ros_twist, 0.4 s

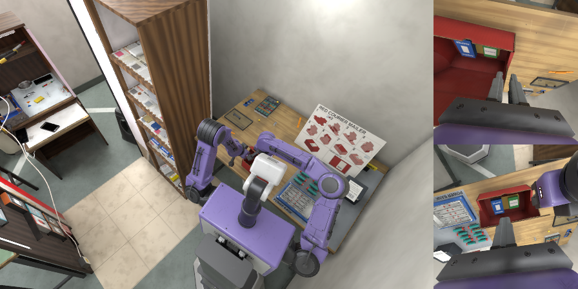R 446 111 379, 21 4 -98, 21 97 8, 0. L 479 220 288, 55 -13 -82, 22 98 0, 17. Base. Camera -243 -63 1442, 48 33 -82, 56 -83 0

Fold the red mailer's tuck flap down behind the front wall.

right_twist: {linear: {x: -0.021, y: 0.006, z: -0.017}, angular: {x: -0.04, y: -0.14, z: 0.00}}
right_gripper: {position: 0.000}
left_twist: {linear: {x: 0.033, y: 0.097, z: 0.045}, angular: {x: 0.00, y: 0.00, z: 0.00}}
left_gripper: {position: 0.017}
cmd_vel: {linear: {x: 0.000, y: 0.000}, angular: {z: 0.000}}
